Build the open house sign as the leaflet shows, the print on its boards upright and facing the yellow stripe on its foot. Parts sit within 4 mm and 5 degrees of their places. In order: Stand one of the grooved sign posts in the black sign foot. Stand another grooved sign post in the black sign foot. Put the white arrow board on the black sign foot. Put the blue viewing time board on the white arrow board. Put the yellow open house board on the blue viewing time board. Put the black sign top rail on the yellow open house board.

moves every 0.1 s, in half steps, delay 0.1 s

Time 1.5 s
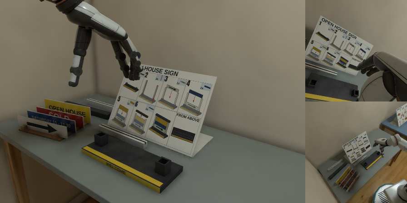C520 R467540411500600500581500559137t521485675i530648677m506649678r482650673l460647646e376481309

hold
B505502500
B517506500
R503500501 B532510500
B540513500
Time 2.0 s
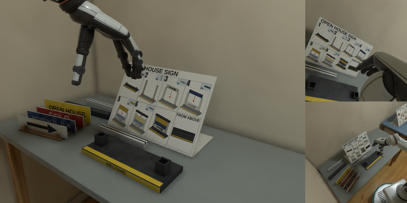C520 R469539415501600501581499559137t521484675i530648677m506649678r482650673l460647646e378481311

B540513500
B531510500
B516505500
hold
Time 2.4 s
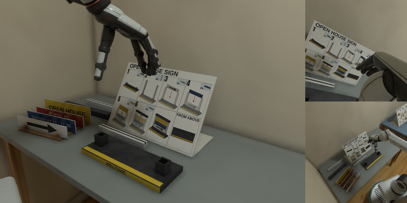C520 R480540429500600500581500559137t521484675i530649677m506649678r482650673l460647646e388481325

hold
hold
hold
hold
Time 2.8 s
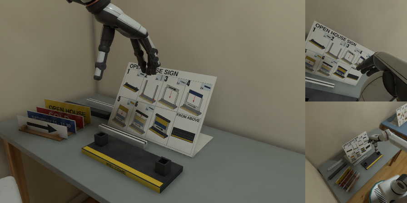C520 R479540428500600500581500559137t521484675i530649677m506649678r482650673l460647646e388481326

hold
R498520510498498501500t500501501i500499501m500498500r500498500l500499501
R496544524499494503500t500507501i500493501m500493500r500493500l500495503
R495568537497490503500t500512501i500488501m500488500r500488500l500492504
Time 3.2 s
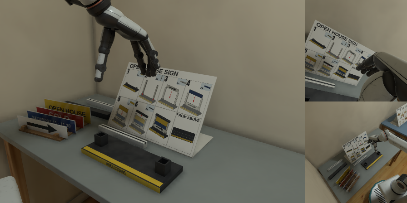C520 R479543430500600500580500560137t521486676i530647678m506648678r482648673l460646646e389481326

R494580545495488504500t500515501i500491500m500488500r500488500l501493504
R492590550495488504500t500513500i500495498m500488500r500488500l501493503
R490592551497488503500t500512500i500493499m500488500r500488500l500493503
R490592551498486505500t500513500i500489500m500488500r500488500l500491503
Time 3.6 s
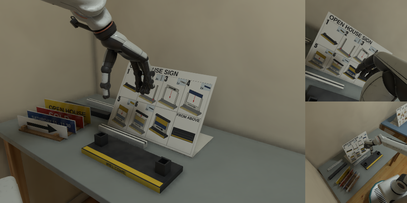C520 R477560440496600495575506566107t522504677i530634678m506631678r482631673l461633652e396479334

R493590552498486505500t500513500i500488500m500488500r500488500l499490502
R493592552498486505500t500511500i500488500m500488500r500488500l499489500
R490590551498486505500t500510500i500489500m500488500r500488500
R491588548499488503500t500509500i500488500m500488500r500488500l500497498
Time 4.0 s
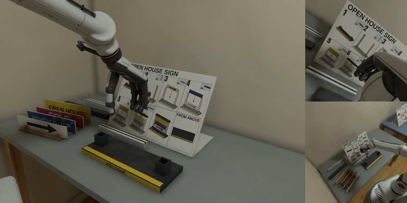C520 R475580451493599491567512574076t521519677i530617678m506615678r482615673l461617657e406478347

R491584548499488503500t500509500i500488500m500488500r500488500l500494499
R494572540500490504500t500509500i500488500m500488500r500488500l500488500
R496554530501492502500t500509500i500487500m500488500r500489500l500488500
R497528517503496501500t500509500i500493500m500495500r500495500l500488500
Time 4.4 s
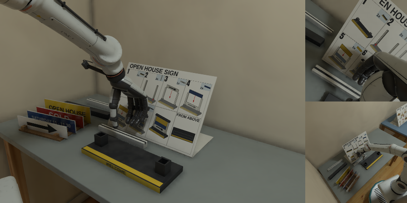C520 R474597460491599487560516578048t521531677i530601678m506599678r482599673l461607655e414481361

R497508503t500503500i500494500m500496500r500497500l500495500
Rt500503500l500496500
Rl500498500
Rt500508498i500496499m500498499
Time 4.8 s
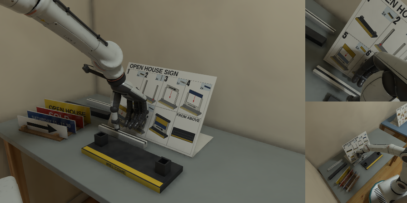C520 R474600462491599488559515579034t522538677i530593678m506593678r482594673l461598655e416482364

Rt500501500i500499500m500500499
Rt500500501i500501500m500501500
R498496496t500498501
hold
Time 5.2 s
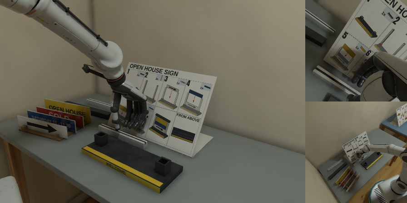C520 R473600462490599488559515579032t521540677i530593678m506593678r482594673l461597655e416482363

hold
hold
R502522499
R504544500
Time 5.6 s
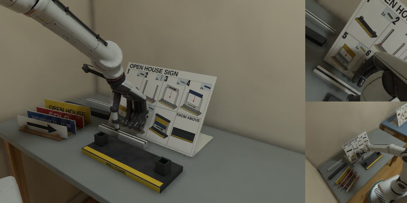C520 R474601462491599488559515579033t521540677i530593678m506593678r482594673l461597655e416482364

R504550498
R502538499
R499522498
hold
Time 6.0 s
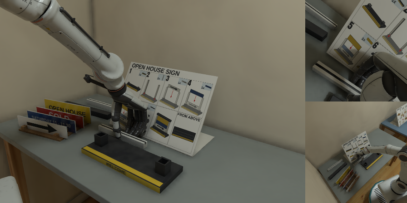C520 R474610462491599488559515579032t521540677i530593678m506593678r482594673l461597655e419484368

hold
hold
Rt501507500i501494500m500493500r500495500
hold
Rr500496500
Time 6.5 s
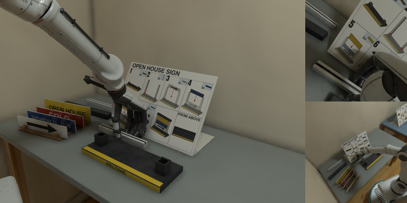C520 R474610462491599488559515579023t522544677i530589678m506588678r482590673l461597655e419484368

Rt500503500i500498500m500497500
Rt500505499i500497500m500495499
Rt500507498i500496500m500494499
Rt500509498m500493498
Rt500510497
Rt500512496m500493496
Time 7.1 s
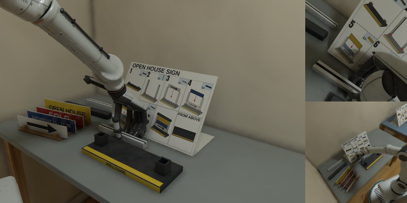C520 R474610462491599488559515579021t522545677i531587679m505586679r482589673l461597655e419484368

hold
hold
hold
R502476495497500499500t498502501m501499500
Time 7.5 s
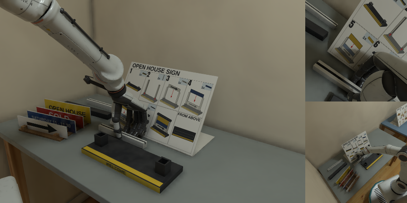C520 R474610462491599488559515579020t522546676i531587679m505587678r482589673l461597655e419484368

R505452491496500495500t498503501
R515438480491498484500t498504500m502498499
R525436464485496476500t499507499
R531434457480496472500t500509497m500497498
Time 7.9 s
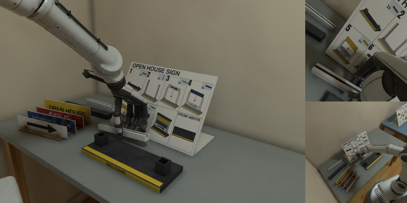C520 R476602460496599485559515579021t520545678i531587679m506587678r482589673l461597655e416482364

R534436454479496470500t501511496m499496498
R533442452479496470500
R532446450479496470500
R529452449479496468500t499500500m499498500
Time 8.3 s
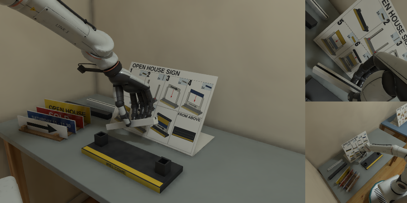C520 R485587448520593470560512579020t521547676i531588679m506588678r482589673l461597655e410479355

R528456447477496469500m499496500
R526462446477496469500t499501500m499495500
R527466444477496469500t500505499m500495499
R525470444479496468500t500508498m501496498
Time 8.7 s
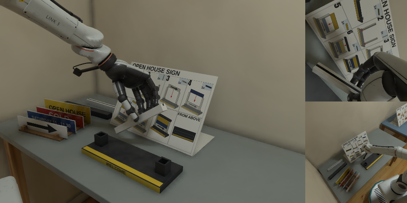C520 R491579437538583459561510579021t520544677i531586679m505586679r482589673l461597655e407479351

R525474444479498468500t501510497m502497497
R523478445477498469500
R523480445477496469500
R520480449478496471500t499502500m499500500
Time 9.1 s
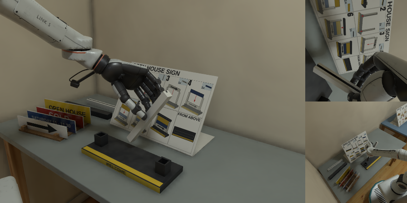C520 R498572425557565449561508579020t521546677i531587679m506586678r482589673l461597655e404478346

R518482454478498471500t499503500m498500501
R517484457479498468500t499505500
R517488461479496468500t500507499m499498500
R515488465477496469500t501509498m500497499
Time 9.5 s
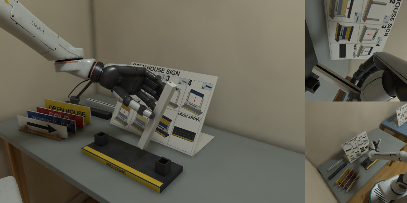C520 R503566414572539442561505579021t520545677i531587679m504588679r482589673l461597655e404478345

R514490467477498469500t502509497m502495498
R512492473480498472500
R511496475482498475500
R509504481486498480500t499500500m500499499
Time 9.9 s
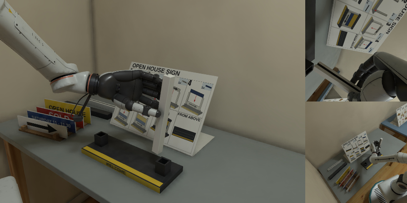C520 R507563407579514440560503580020t522547677i531588679m506587679r482589673l461597655e406479349

R507512486489500485500m499498498
R503510492494500492500t499502500m499497498
Rt499505499
Rt500508498m500497499
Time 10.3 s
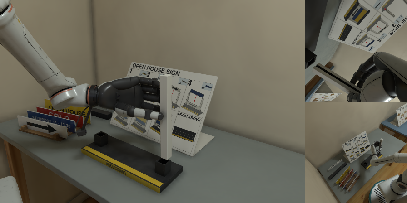C520 R508564405580504441559503580021t521544677i531586679m505586677r482589673l461597655e408479354

Rt501510497m501497499
hold
R499502498502502504500
R498506496505502506500t499501500m500499500
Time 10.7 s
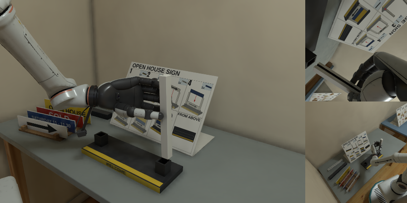C520 R508564405580503440559503580020t521546677i531588679m506587678r482589673l461597655e408479354

R499506498507502506500t499502500
R500506496507502506500
R501506497504500505500t500506499m500498500
R499506498t500508498m500497500
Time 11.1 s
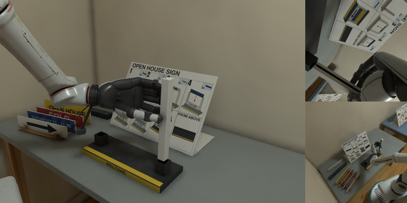C520 R508566405579510439561502579021t521545677i531587679m506587678r482589673l461597655e407479353

R499508498t501509497m501496499
R499512498
R499516498
R499522498
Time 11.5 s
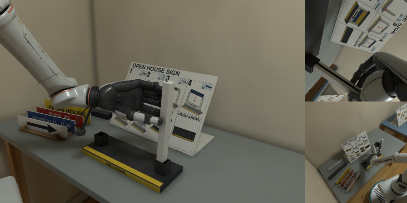C520 R508568405579510440560502580020t521546676i531587679m506587679r482589673l461597655e408479354

R501530497
R501534497t501501500m499499499
R499532498t502502501m499498498
R499526498t503504500m499498497
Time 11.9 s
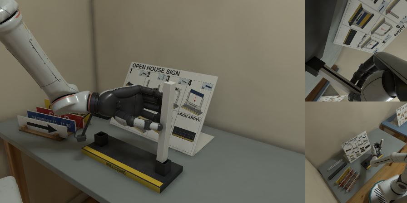C520 R508574405579510440561502580021t519546676i531587679m506587679r482589673l461597655e410480359

R499518498t503507499m499497497
R499514498t503509498
Rt504511497m501497500
hold
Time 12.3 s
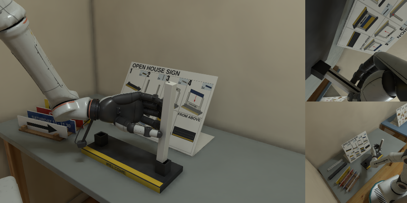C520 R508578405579510440560502580020t521545677i531587679m504586676r482589673l461597655e412481363

hold
R501486497
R502474499
R500478500
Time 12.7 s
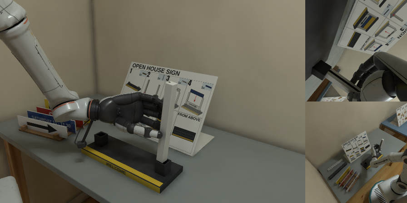C520 R508577405579510440560502580020t523547677i531588679m506587678r482589673l461597655e412481362

hold
hold
hold
R499500498497498499500
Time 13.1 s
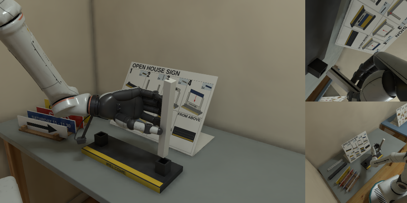C520 R508575405579511440560502580020t524547677i531589679m506587678r482589673l461597655e411480360

R498502496492496497500
R498504496490494498500
R498504496490494498500
R498502496492494497500
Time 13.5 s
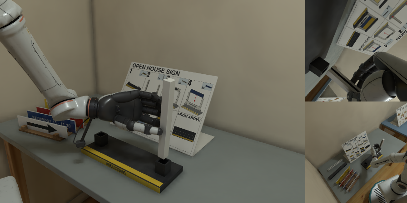C520 R507575405581506442558506581020t524547677i531589679m506587678r482589673l461597655e411481360

R498504496492494497500
R497504497492494497500
R497504497492496497500
R499506498495498498500
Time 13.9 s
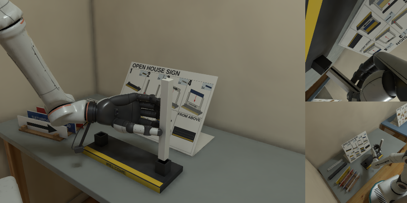C520 R507576405584501445554510583020t524547677i531589679m506587678r482589673l461597655e411481361

R501508497
R501508497
R499510498
R499514498
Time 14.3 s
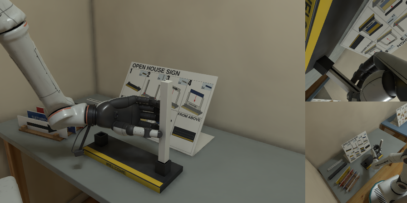C520 R507578404584499446554511583020t524547677i531589679m506587678r482589673l461597655e412481363

R499518498
hold
hold
hold
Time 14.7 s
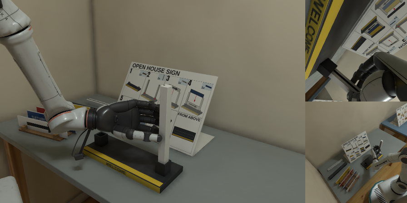C520 R507581404584499446554511583020t524547677i531589679m506587678r482589673l461597655e414482366

hold
R502518499
R502536499500498500500
R499538498498498501500
R499528498
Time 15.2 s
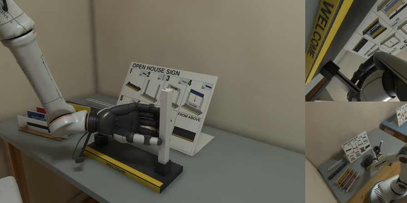C520 R507585405584499446554511584020t524547677i531589679m506587678r482589673l461597655e416484370

R499516498
hold
Rt499500500m500499501
Rt499499500
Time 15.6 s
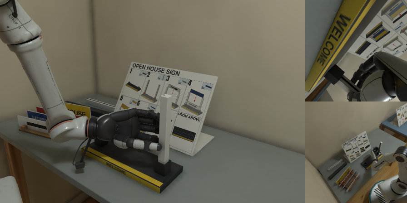C520 R507588405584499446553511584020t523547677i531589679m505587678r482589673l461597655e418486374

Ri500497499
R502500499t500502500i500499500
R502498499t501502500i500501500m500501499r500501500l500501500
Rt501501500i500502500m500502499r500502500l500502500
